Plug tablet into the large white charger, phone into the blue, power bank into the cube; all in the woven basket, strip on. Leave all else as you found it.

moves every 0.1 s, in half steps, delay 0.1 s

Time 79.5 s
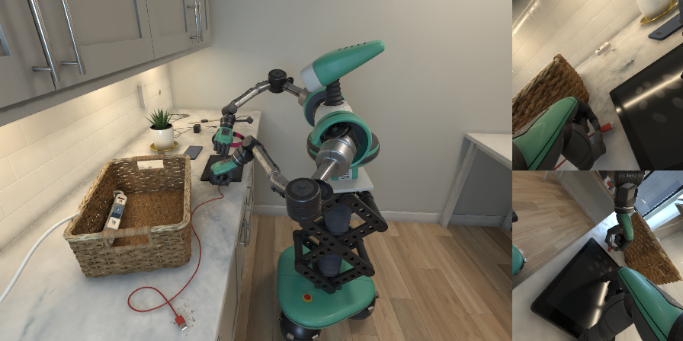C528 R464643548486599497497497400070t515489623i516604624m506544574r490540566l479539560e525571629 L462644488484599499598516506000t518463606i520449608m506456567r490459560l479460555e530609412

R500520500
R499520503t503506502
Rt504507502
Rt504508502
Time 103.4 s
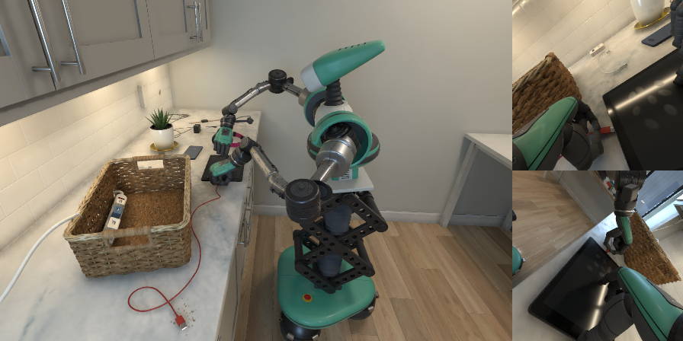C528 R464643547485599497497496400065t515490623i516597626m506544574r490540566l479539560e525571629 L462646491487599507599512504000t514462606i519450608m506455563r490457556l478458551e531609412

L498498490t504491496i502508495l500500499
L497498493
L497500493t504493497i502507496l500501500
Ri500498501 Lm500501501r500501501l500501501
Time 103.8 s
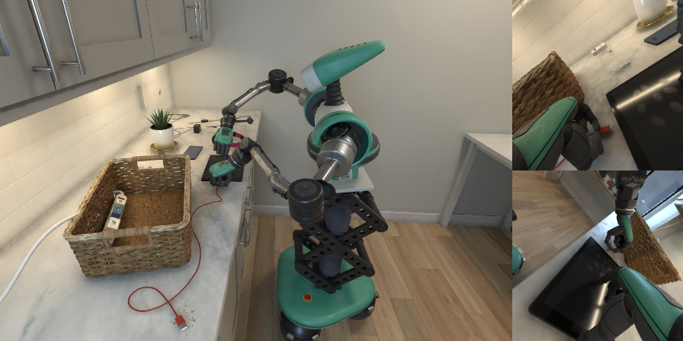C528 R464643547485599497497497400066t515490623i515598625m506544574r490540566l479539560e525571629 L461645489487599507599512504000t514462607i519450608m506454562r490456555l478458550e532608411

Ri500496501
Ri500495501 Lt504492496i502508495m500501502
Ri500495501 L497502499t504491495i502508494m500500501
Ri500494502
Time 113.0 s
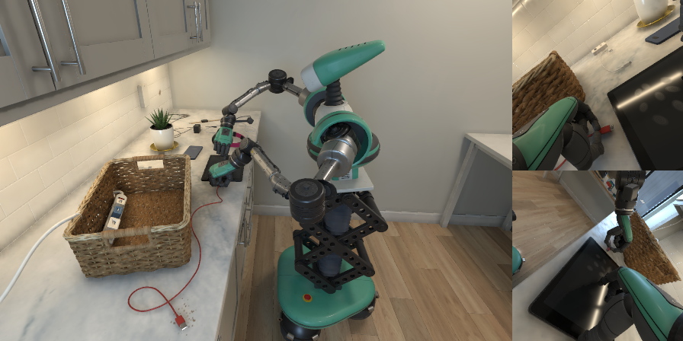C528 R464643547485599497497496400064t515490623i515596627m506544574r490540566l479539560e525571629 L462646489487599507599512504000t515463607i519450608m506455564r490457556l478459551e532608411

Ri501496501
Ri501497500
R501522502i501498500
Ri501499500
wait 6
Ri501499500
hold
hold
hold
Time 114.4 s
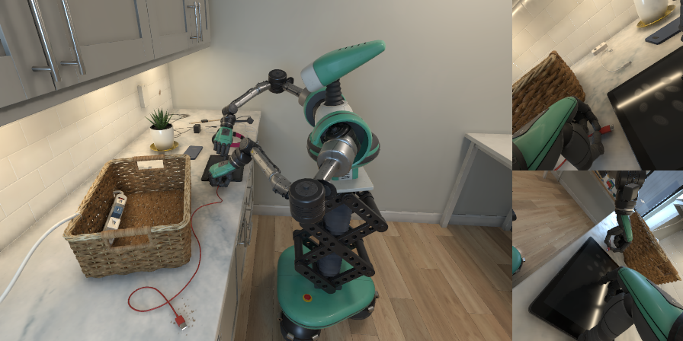C528 R464643547485599497497496400065t515490623i515597626m506544574r490540566l479539560e525571629 L461646489487599507599512504000t515463607i519450608m506455564r490457556l478459551e532608411

Ri501498501
hold
Ri501497501
hold
Ri501498500
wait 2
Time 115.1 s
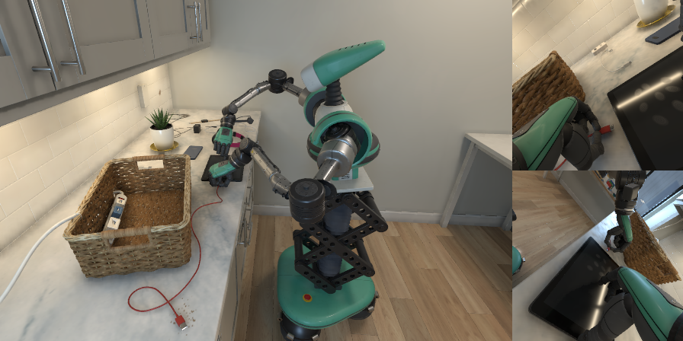C528 R464643547485599497497496400065t515490623i516597626m506544574r490540566l479539560e525571629 L461646489487599507599512504000t515463607i519450608m506455564r490457556l478459551e532608411

hold
L496502502494492496500
L497504503489486494500
Ri501497501 L496504506484484494500t504490495i502509494m500500499r500499499l501499500
Ri501496501 L495504504484484494500t504491495i502508494
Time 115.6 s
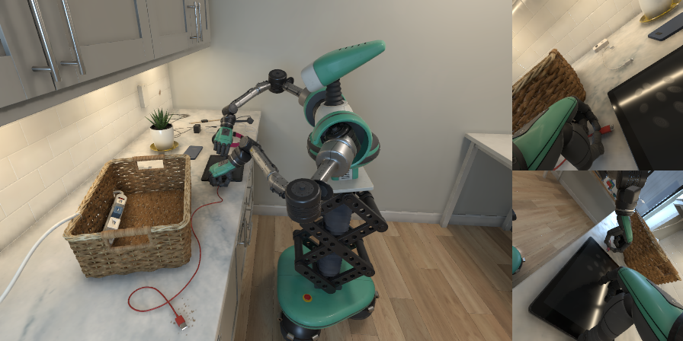C528 R464643547485599497497496400065t515490623i516597626m506544574r490540566l479539560e525571629 L462646489490599501599510509000t515463607i519450608m506455564r490457556l478459551e527610415

L497502503486484493500e463504530
L499500503487486495500
Ri500495501 L499500503492490497500
L497502503
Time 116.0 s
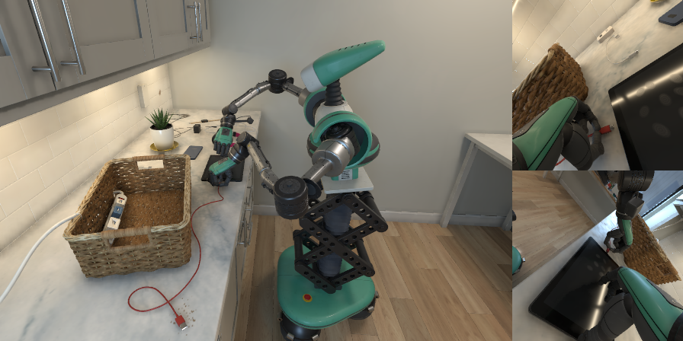C528 R464643547485599497497496400065t515490623i516597626m506544574r490540566l479539560e525571629 L462646489493599491598508518000t515463607i519450608m506455563r490457556l478458551e522611420

L497500503
L497500503
Ri501495501
L496502502
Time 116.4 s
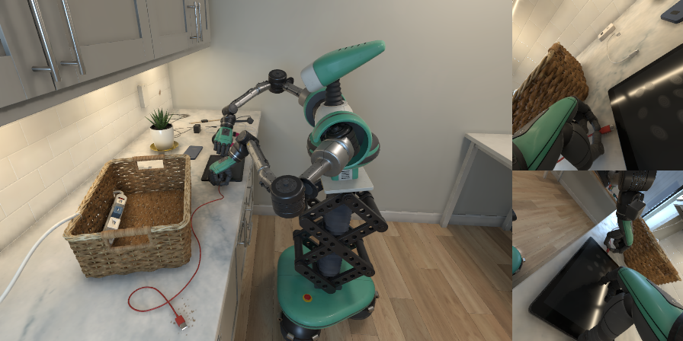C528 R464643547485599497497496400065t515490623i515596626m506544574r490540566l479539560e525571629 L462646490494599490598508520000t515463607i519450608m506455563r490457556l478458551e521612421

hold
hold
Ri501494501
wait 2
L496504500
hold
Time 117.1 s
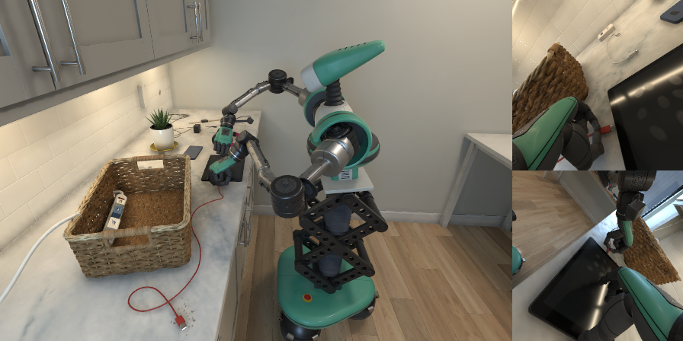C528 R464643547485599497497496400065t515490623i515596626m506544574r490540566l479539560e525571629 L462646490494599490598508520000t515463607i519450608m506455563r490457556l478458551e521612421

hold
Ri501494501
hold
Ri501493501
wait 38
Ri502494502
hold
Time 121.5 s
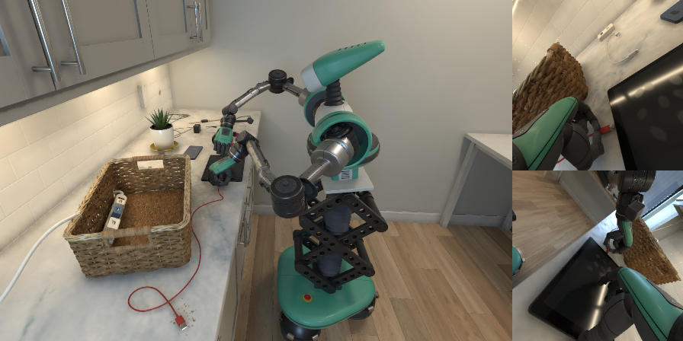C528 R464643547485599497497496400064t515490623i515595626m506544574r490540566l479539560e525571629 L462646490494599490598508520000t515463607i519450608m506455563r490457556l478458551e521612421

hold
Ri501495501
Ri501496500
Ri501497500
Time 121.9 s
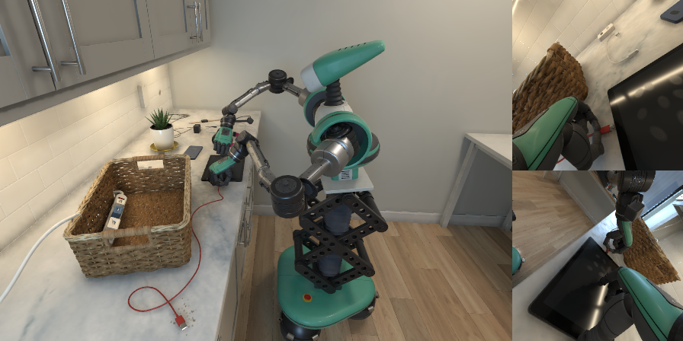C528 R464643547484599496497496400064t515490623i516595627m506544574r490540566l479539560e525571629 L462646490494599490598508520000t515463607i519450608m506455563r490457556l478458551e521612421

Ri501498500
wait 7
Ri500496501
hold
hold
hold
hold
Ri501497501
hold
Ri501498500
hold
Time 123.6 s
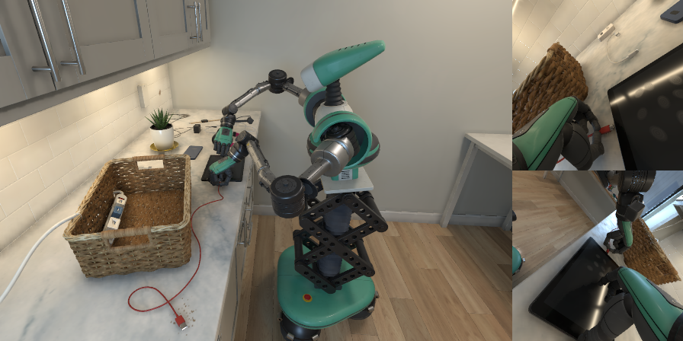C528 R464643547485599497497496400064t515490623i515595627m506544574r490540566l479539560e525571629 L462646490494599490598508520000t515463607i519450608m506455563r490457556l478458551e521612421

Ri501499500 L500500500
Ri501499500 L501498502
hold
hold
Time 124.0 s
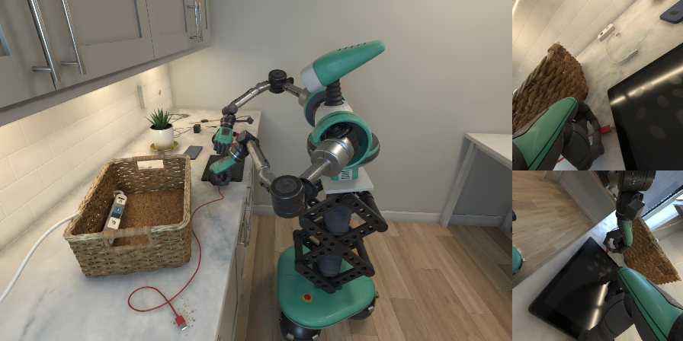C528 R464643547485599497497496400064t515490623i515596626m506544574r490540566l479539560e525571629 L462646490494599490598508520000t515463607i519450608m506455563r490457556l478458551e521612421

Rt504503501i501498501
L498502501
Ri501497501
Rt504503500
Ri501498500
hold
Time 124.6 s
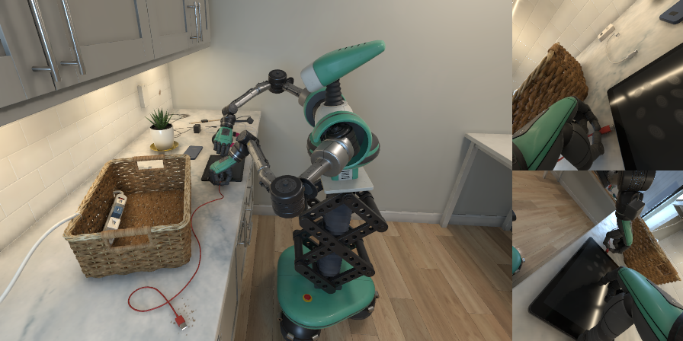C528 R464643547485599496497496400064t515490623i515596626m506544574r490540566l479539560e525571629 L462646490494599490598508520000t515463607i519450608m506455563r490457556l478458551e521612421

Rt504504501i501498500
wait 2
Rt503504501
Ri500496501
hold
Ri500495501
Ri501495501
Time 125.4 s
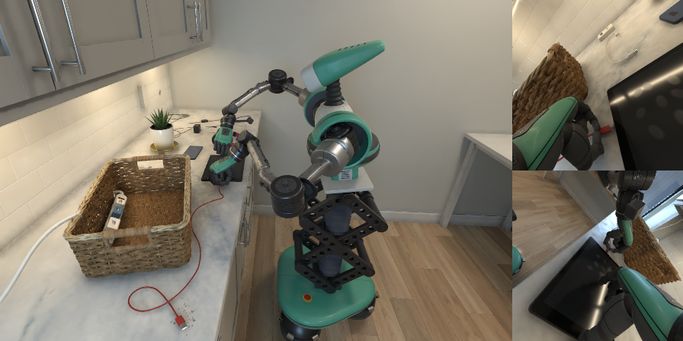C528 R464643547485599497497496400064t515491623i515596626m506544574r490540566l479539560e525571629 L462646490494599490598508520000t515463607i519450608m506455563r490457556l478458551e521612421

Rt504503500i501494501
hold
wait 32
Ri502494502
hold
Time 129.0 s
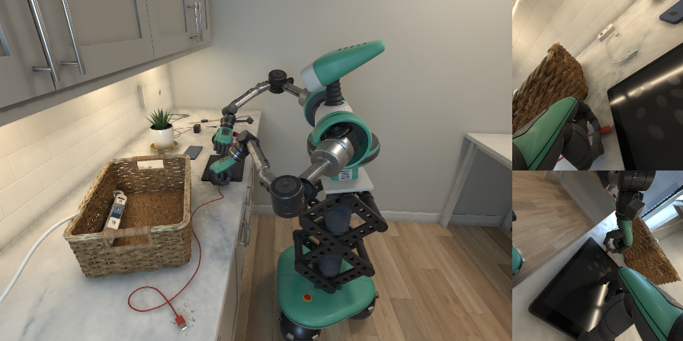C528 R464643547485599496497496400064t515490622i515596626m506544574r490540566l479539560e525571629 L462646490494599490598508520000t515463607i519450608m506455563r490457556l478458551e521612421

hold
Rt503503501
Ri501496501
Ri501497500
Ri500498500
Ri500500499
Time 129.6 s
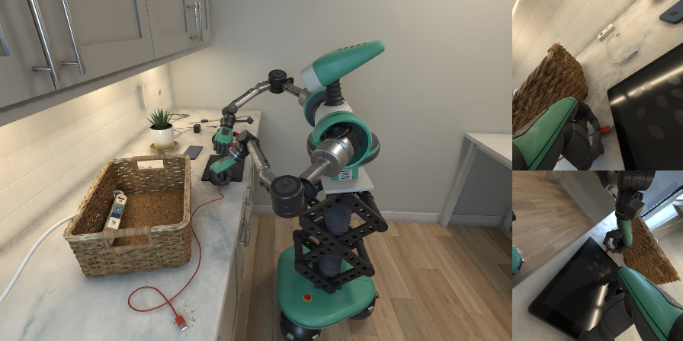C528 R464643547485599496496496400064t515490623i516595627m506544574r490540566l479539560e525571629 L462646490494599490598508520000t515463607i519450608m506455563r490457556l478458551e521612421

hold
Ri501500500
hold
Ri501498501
hold
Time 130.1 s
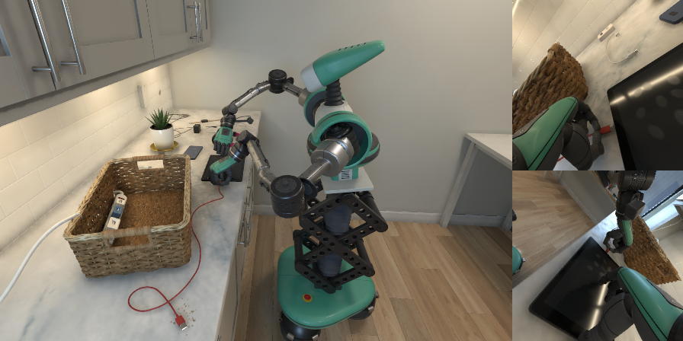C528 R464643548485599497497496400064t515491623i515596626m506544574r490540566l479539560e525571629 L462646490494599490598508520000t515463607i519450608m506455563r490457556l478458551e521612421

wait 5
L496500502
L495498504
hold
L497500503
Ri501499500 L498502505
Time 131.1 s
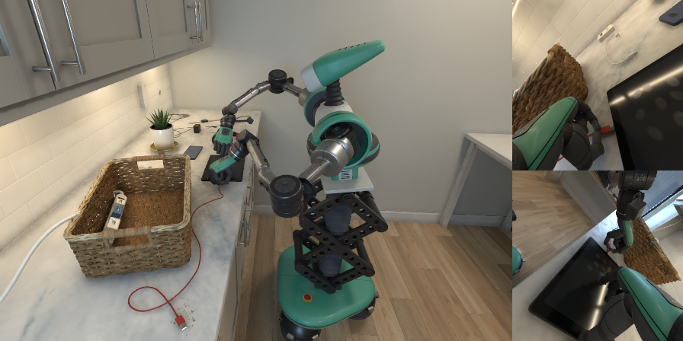C528 R464643548485599497497496400064t515491623i516596626m506544574r490540566l479539560e525571629 L462645491494599490598508520000t515463607i519450608m506455563r490457556l478458551e520612422

hold
L497502503
L498502505t504489494i502510493
R502522499 L497502508t504487493i502511492
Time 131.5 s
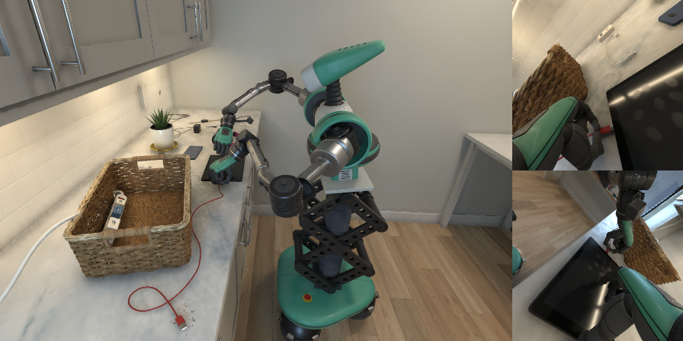C528 R464643547485599497497496400064t515491623i516596626m506544574r490540566l479539560e525571629 L462646491494599490598508520000t515463607i519450608m506455563r490457556l478458551e520612422

R501522497i500498500 L498502510t505486492i503513491
R500522496 L500500513t505484491i503514490
R502522495 L499500516t505483489i503516488
Ri501498501 Lt506482488i504516487
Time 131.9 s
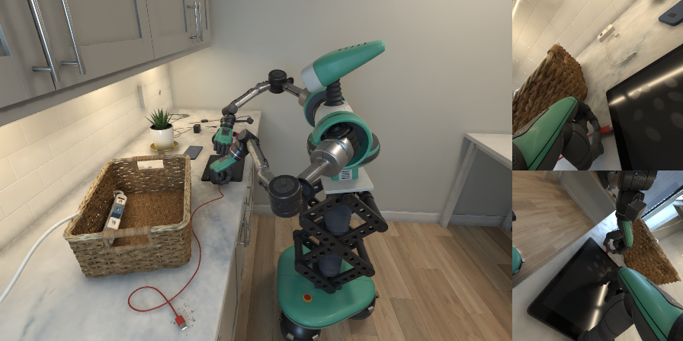C528 R464643547485599496497496400065t515489623i515594626m506544574r490540566l479539560e525572629 L462645492494599490597508521000t514462607i519449608m506455563r490457556l478458551e519612423

Ri501499501 Lt506482488
Ri501498501
hold
Ri501499500
hold
L500502513
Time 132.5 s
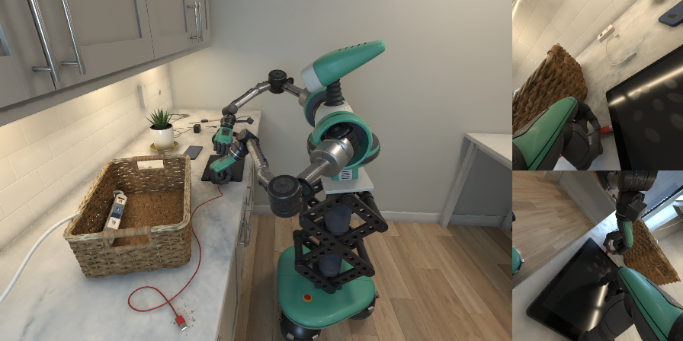C528 R464643547485599496497495400065t515488622i515594626m506544574r490540566l479539560e525572629 L462645492494599490597508521000t513462607i519449608m506455563r490457556l478458551e519612423

hold
hold
Ri502499501
hold
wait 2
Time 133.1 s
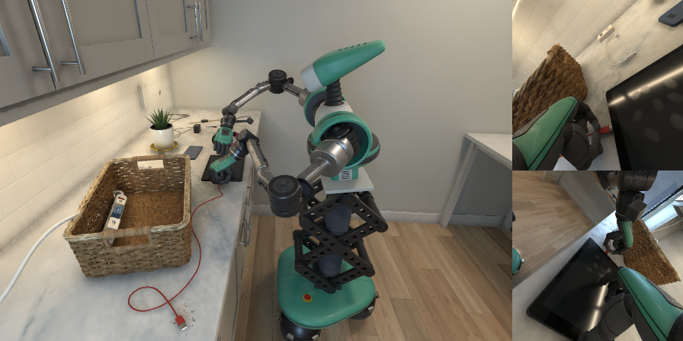C528 R464643547484599496497495400065t515488622i515593627m506544574r490540566l479539560e525572629 L462645492494599490597508521000t513462607i519449608m506455563r490457556l478458551e519612423

Ri501501500
hold
Ri501502499
Ri501503499
Ri501504499
hold
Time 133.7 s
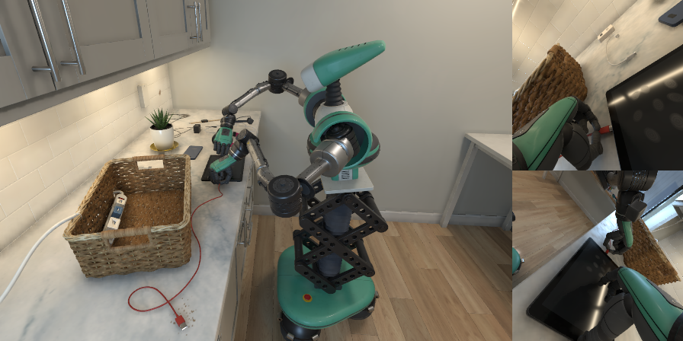C528 R464643547485599496497496400066t515488622i515595626m506544574r490540566l479539560e525572629 L462645492494599490597508521000t513462607i519449608m506455563r490457556l478458551e519612423

hold
Ri501500500
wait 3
Ri501498501
hold
hold
Ri501498500
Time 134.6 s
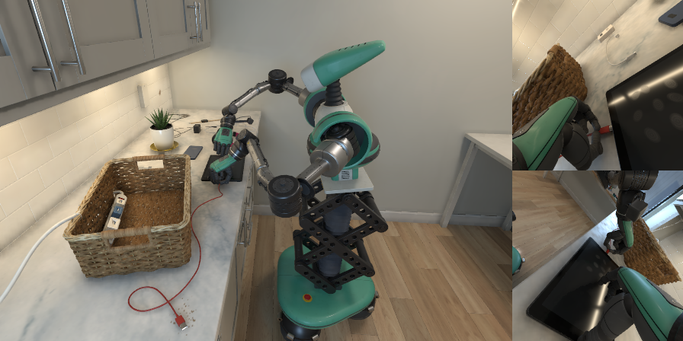C528 R464643547485599497497496400067t515488622i515597626m506544574r490540566l479539560e525571629 L462645492494599490597508521000t513462607i519449608m506455563r490457556l478458551e519612423

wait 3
Ri501497501
hold
Ri501496501
Ri501496501
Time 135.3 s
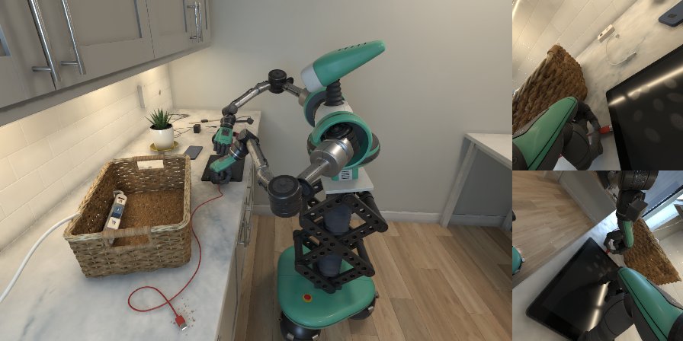C528 R464643546485599497497496400067t515488622i515597626m506544574r490540566l479539560e525571629 L462645492494599490597508521000t513462607i519449608m506455563r490457556l478458551e519612423

hold
Ri501495501
hold
hold
hold
Ri501495501
hold
hold
Ri501494501
hold
hold
hold
hold
Ri501493501
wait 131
R501522506 L499502507
R502522508 L498502501
R502522508i501493502 L498502496
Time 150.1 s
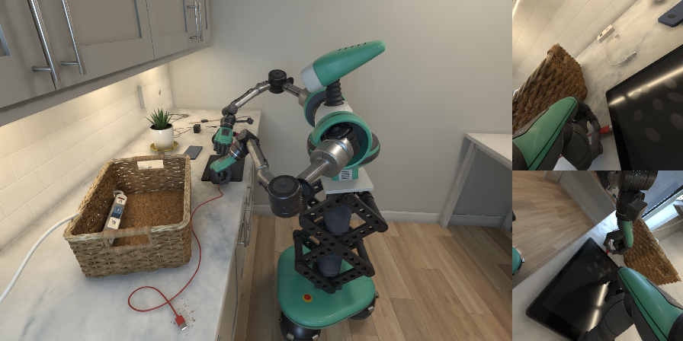C528 R464643547485599496497496400065t515489623i515596626m506544574r490540566l479539560e525571629 L462646492494599490598508520000t513462607i519449608m506455563r490457556l478458551e519612423

L498502492
L499502487
R501522502i501494501 L497502488
Ri501495501
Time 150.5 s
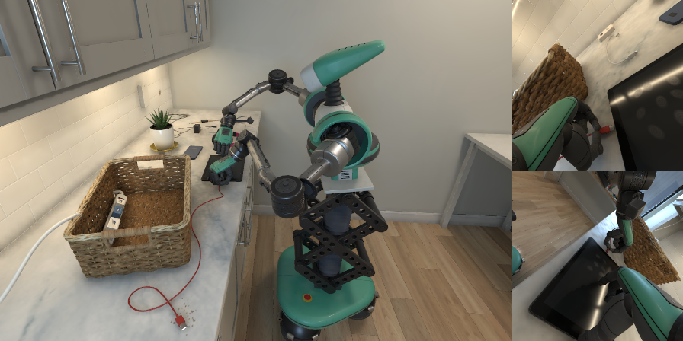C528 R464643547484599497497496400064t515491623i515595627m506544574r490540566l479539560e525571629 L462646490494599490598508520000t514462607i519450608m506455563r490457556l478458551e521612421

Ri501496500 L496502502
hold
Ri501497500
Ri501497501 L498500501
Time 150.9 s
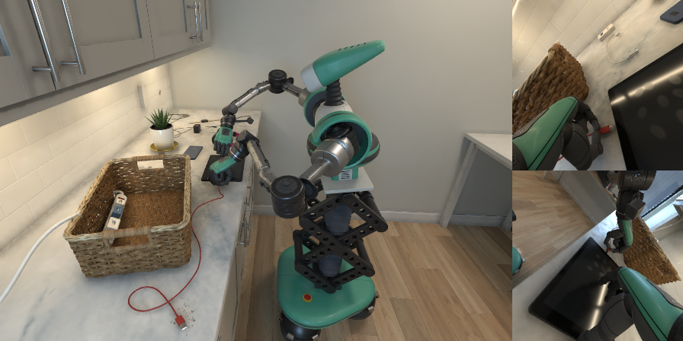C528 R464643547485599497497496400064t515491623i516596626m506544574r490540566l479539560e525571629 L462646490494599490598508520000t514462607i519450608m506455563r490457556l478458551e521612421

Ri501496501
hold
hold
hold
hold
Ri501495501
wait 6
Ri500495501
hold
hold
hold
hold
hold
Ri501495501
hold
hold
hold
hold
hold
Ri501496501
hold
hold
hold
hold
Ri501497500
hold
Ri501498500
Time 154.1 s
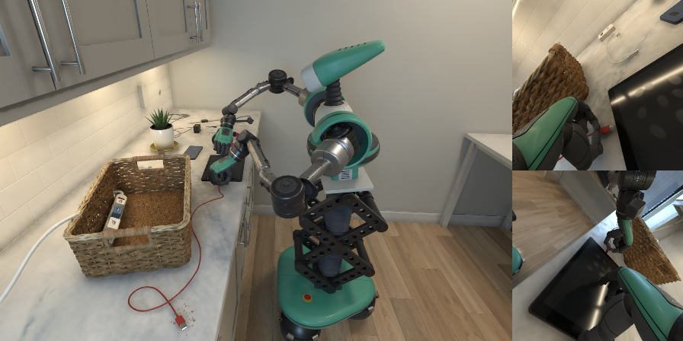C528 R464643547485599497497496400064t515491623i516596626m506544574r490540566l479539560e525571629 L462645490494599490598508520000t514462607i519450608m506455563r490457556l478458551e521612421

hold
Ri500497501
Ri500496501
hold
hold
Ri501496501
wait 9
Ri501497500
hold
hold
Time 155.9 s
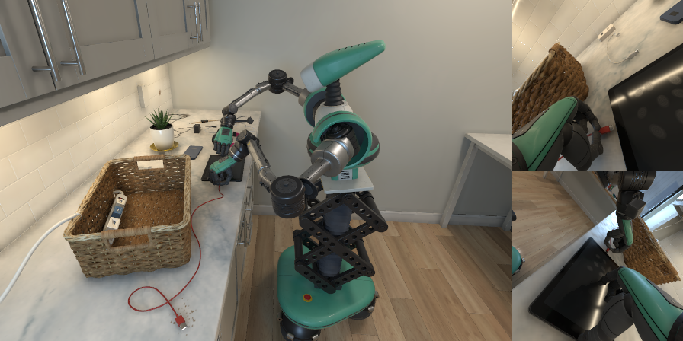C528 R464643547485599497497496400064t515491623i515596626m506544574r490540566l479539560e525571629 L462645490494599490598508520000t514462607i519450608m506455563r490457556l478458551e521612421

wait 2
Ri501495501
hold
Ri501494502
Ri500493502
hold
Ri500494501
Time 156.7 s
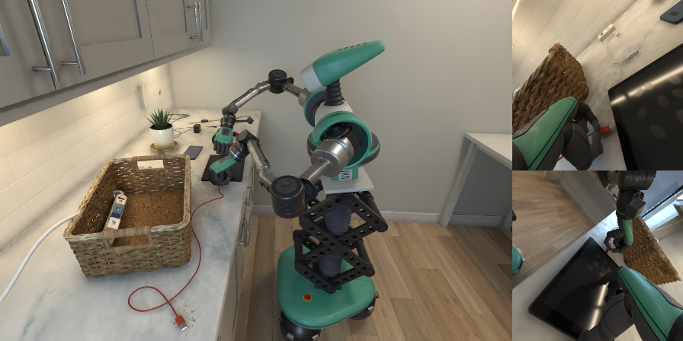C528 R464643547485599497497496400064t515491623i515595626m506544574r490540566l479539560e525571629 L462645490494599490598508520000t514462607i519450608m506455563r490457556l478458551e521612421

Ri501495500
Ri501496500
hold
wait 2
Ri501495501 L496500502
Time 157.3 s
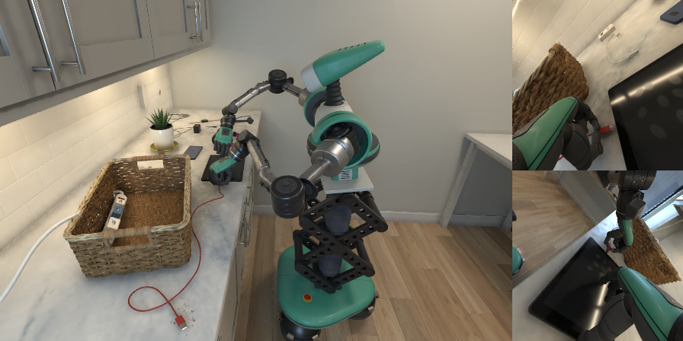C528 R464643547485599497497496400064t515491623i515596626m506544574r490540566l479539560e525571629 L462645490494599490598508520000t514462607i519450608m506455563r490457556l478458551e521612421

Ri501494501
L495502503
L496502502
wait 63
L497502503
L496502506
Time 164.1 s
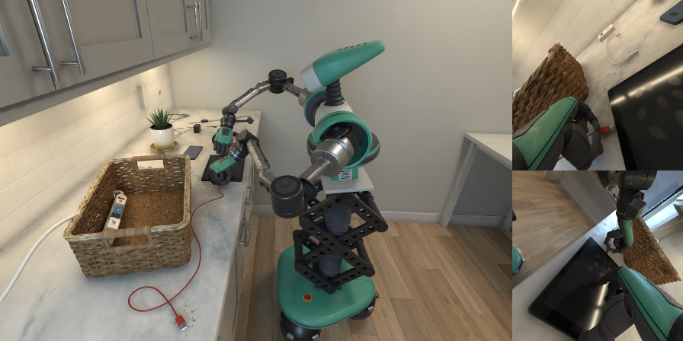C528 R464643547485599497497496400064t515491623i515596626m506544574r490540566l479539560e525571629 L462645490494599490598508520000t514462607i519450608m506455563r490457556l478458551e520612422

L497502508
L497500508
L498500505
hold
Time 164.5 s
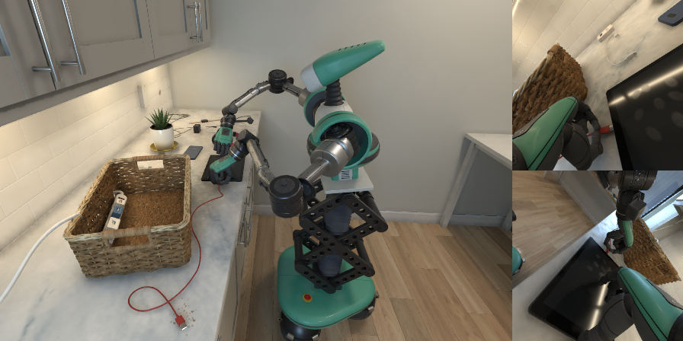C528 R464643547485599497497496400064t515491623i515595626m506544574r490540566l479539560e525571629 L462645491494599490598508520000t513462607i519450608m506455563r490457556l478458551e520612423

L498502505
hold
L497502508
R502522499 L499500512
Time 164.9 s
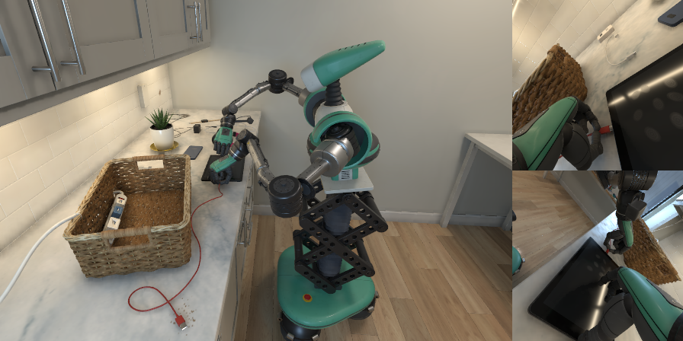C528 R464643547485599496497496400064t515490623i515595626m506544574r490540566l479539560e525571629 L462645492494599490598508520000t513462607i519450608m506455563r490457556l478458551e519612423

R501522497 L500500513
R501522497i501495501 L499502516
L499502516
Ri501496501
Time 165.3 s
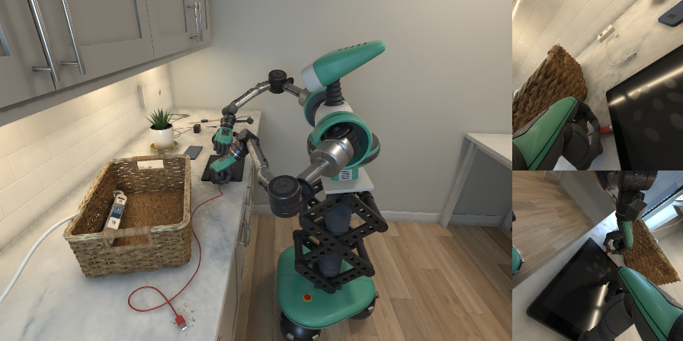C528 R464643547485599496497495400064t515489623i515593626m506544574r490540566l479539560e525572629 L462645492494599489597508521000t513462607i519449608m506455563r490457556l478458551e519613423

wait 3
Ri501497501
hold
hold
Ri501498500
Ri501499500
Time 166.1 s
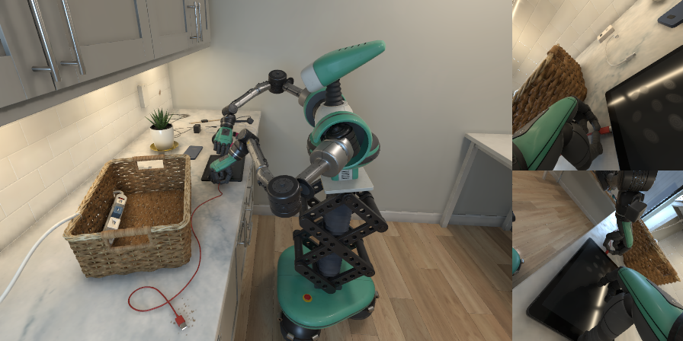C528 R464643547485599496497495400065t515489623i516593627m506544574r490540566l479539560e525572629 L462645492494599490597508521000t513461607i519449608m506455563r490457556l478458551e519613424

Ri501500500
hold
Ri501500500
Ri501501500
hold
hold
Ri501501500
Ri500502500
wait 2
Ri501501499
Ri501502499
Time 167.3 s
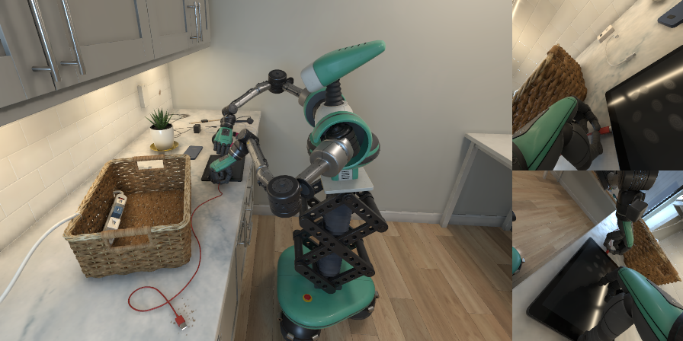C528 R464643547485599496497496400065t515489623i515595627m506544574r490540566l479539560e525571629 L462645492494599490597508521000t513461607i519449608m506455563r490457556l478458551e519613424

Ri501503499
hold
Ri501501500
hold
Ri501499500
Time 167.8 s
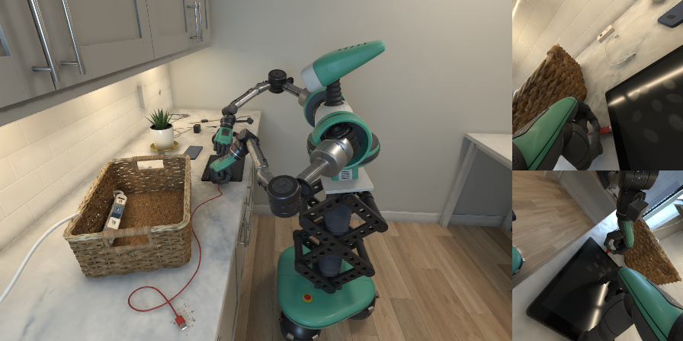C528 R464643547485599497497496400067t515489623i515597625m506544574r490540566l479539560e525571629 L462645492494599490597508521000t513461607i519449608m506455563r490457556l478458551e519613424

hold
Ri501498501
Ri501497501
Ri501496501
hold
Ri501496501
hold
Ri501495501
hold
hold
Ri501494501
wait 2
Ri501493502
hold
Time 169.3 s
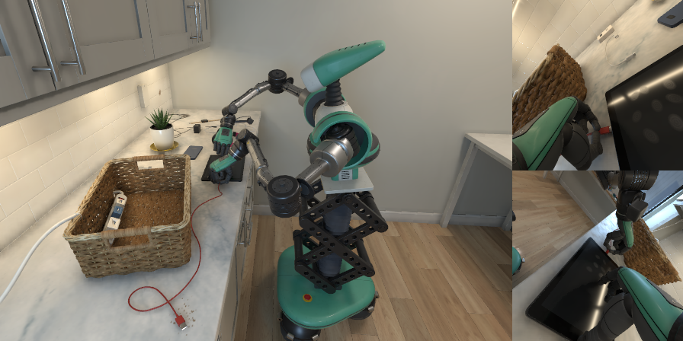C528 R464643547485599497497496400067t515488622i515597626m506544574r490540566l479539560e525571629 L462645492494599490597508521000t513461607i519449608m506455563r490457556l478458551e519613424

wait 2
Ri501494501
Ri501495501
Ri501496501
Ri501497500
hold
Ri501498500
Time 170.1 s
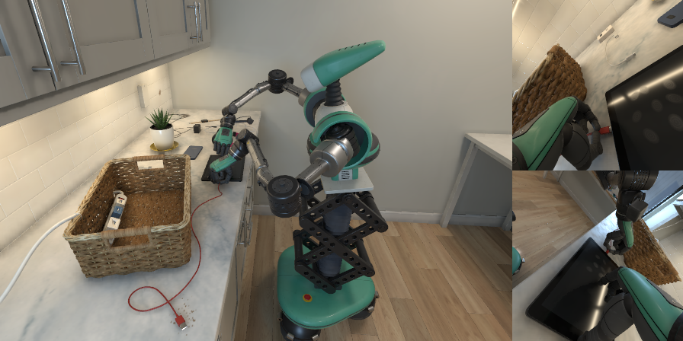C528 R464643547485599497497496400067t515488622i515596626m506544574r490540566l479539560e525571629 L462645492494599490597508521000t513461607i519449608m506455563r490457556l478458551e519613424

hold
Ri501497501
hold
Ri501496501
hold
hold
Ri501496501
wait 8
R502522499 L502504514t508479486i505519484
R501522497 L504504518t509473478i507525476
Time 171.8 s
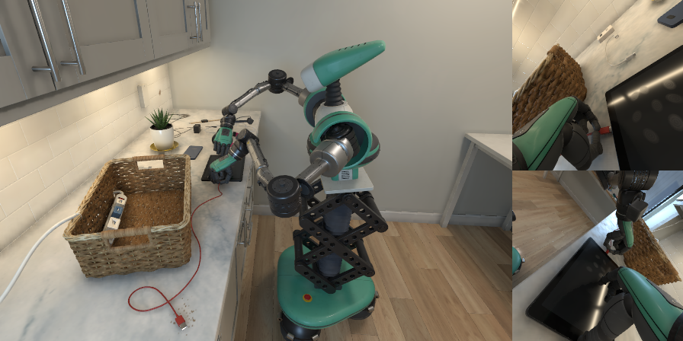C528 R464643547485599497497496400067t515488622i515596626m506544574r490540566l479539560e525571629 L462645492494599490597508521000t513461607i519449608m506455563r490457556l478458551e519613424

R502522495 L505506520t509472477i507526475
R502522495i501498500 L506506522i507526474
R502522495 L506506522
R501522493i501500500 L505504524
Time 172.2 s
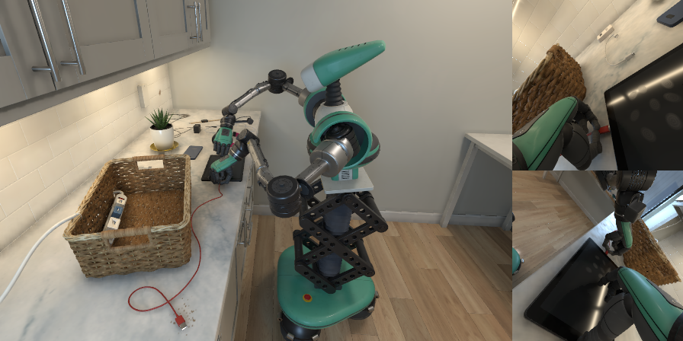C528 R464643546485599496497495400067t515487622i515594626m506544574r490540566l479539560e525572629 L463646493494599490597508522000t513459607i519448609m506455563r490457556l478458551e518613424

R501522493 L504502527t509476480i507526477
R503522492 Lt509478482i506525479m500500501r500501500
L503502521t508481485i505523482r500501501l500501501
Lt508483487i505520484m500500502
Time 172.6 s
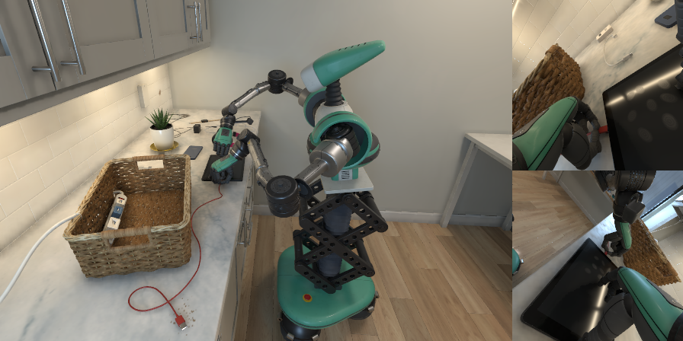C528 R463643545485599496497495400069t515484621i515593627m506544574r490540566l479539560e524572628 L463646494494599490597508522000t512459607i519448609m506455563r490457556l478458551e518614425

R502522495 Lt507486490i504518487m500500502r500501502l500501502
Lt507489492i504515489m500500503r500501502
Ri501501500 Lt506490494i503514491r500501502l501501502
hold
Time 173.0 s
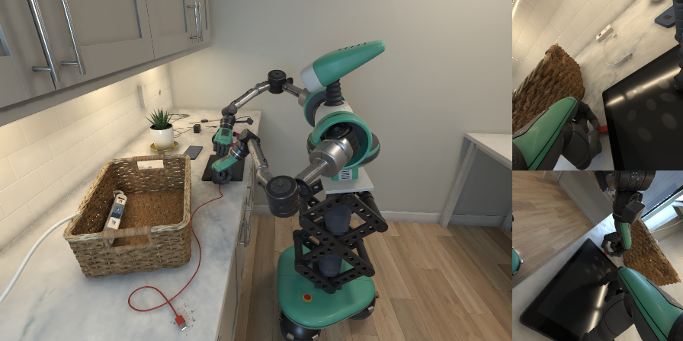C528 R463643545485599496497495400070t516484621i515594626m506544574r490540566l479539560e524572628 L463646494494599490597508522000t512459607i519448609m507456566r490458558l478459553e518614425

Lt506489493i503515490m500500502r500500502l501500502
Lt507488492
Li504516489l500500501
Lt507487491i504516488
Li504517488
Lt507486490i504517487
hold
Lt507485489i504518486r500500499l500500499
hold
Lt507484488i504519485m500500499
hold
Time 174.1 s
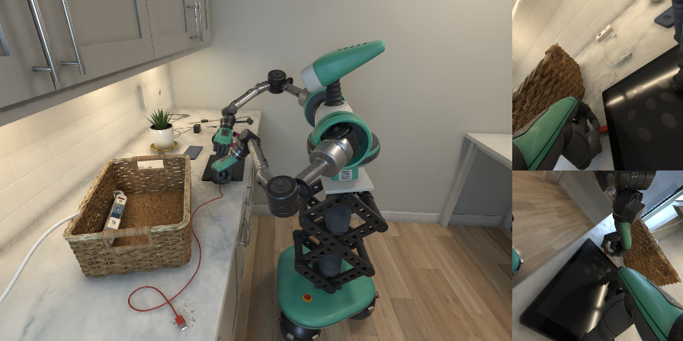C528 R463643545485599496497495400071t515483621i515596626m506544574r490540566l479539560e524572628 L463646494494599490597508522000t512459607i519448609m507456567r490459560l478460554e518614425

Ri501501500 Lt508483487i505520484
hold
Lt508481486i505521483m500500499r500500499
hold
Lt508480485i505522482l501499499
hold
Lt508479484i506523481
hold
Lt508479483i506523480m500500499r499499499
hold
Lt509478482i506524479l500500499
hold
Lt509477481i507525477m500500499r500500499
hold
Lt509476480i507526476
hold
Lt509475479i507526475r500499499
Ri501499500
hold
Lt509477481i507525477l500500499
